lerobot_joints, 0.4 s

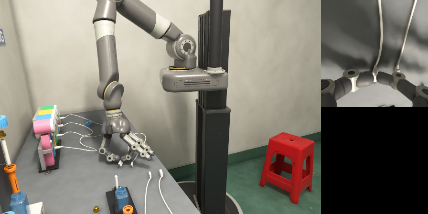R joints -18 50 21 125 -34 4 -105, 356 311 17, -7 24 -97, -97 20 12, 3, tips 0 -13 156, 30 125 157, 0 13 160, -30 125 157. Torso joints 829. Base. Camera 234 1105 462, -6 -96 -28, -100 7 -4
{"j1.pos": -17.7, "j2.pos": 49.8, "j3.pos": 21.1, "j4.pos": 125.4, "j5.pos": -34.0, "j6.pos": 4.3, "j7.pos": -104.7, "grip.pos": 2, "thumb_x.pos": 0.0, "thumb_y.pos": -13.4, "thumb_z.pos": 155.6, "index_x.pos": 30.3, "index_y.pos": 124.9, "index_z.pos": 156.7, "middle_x.pos": 0.0, "middle_y.pos": 13.3, "middle_z.pos": 160.0, "ring_x.pos": -30.3, "ring_y.pos": 125.1, "ring_z.pos": 156.7, "t1.pos": 829.1, "forward.pos": 0.0, "left.pos": 0.0, "turn_left.pos": 0.0}

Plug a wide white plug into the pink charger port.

{"j1.pos": -16.6, "j2.pos": 50.8, "j3.pos": 21.3, "j4.pos": 124.2, "j5.pos": -34.5, "j6.pos": 5.0, "j7.pos": -105.3, "grip.pos": 4, "thumb_x.pos": 0.0, "thumb_y.pos": -16.3, "thumb_z.pos": 159.1, "index_x.pos": 30.3, "index_y.pos": 125.1, "index_z.pos": 157.1, "middle_x.pos": 0.0, "middle_y.pos": 13.2, "middle_z.pos": 160.1, "ring_x.pos": -30.3, "ring_y.pos": 125.0, "ring_z.pos": 156.8, "t1.pos": 828.9, "forward.pos": 0.1, "left.pos": 0.0, "turn_left.pos": 0.0}
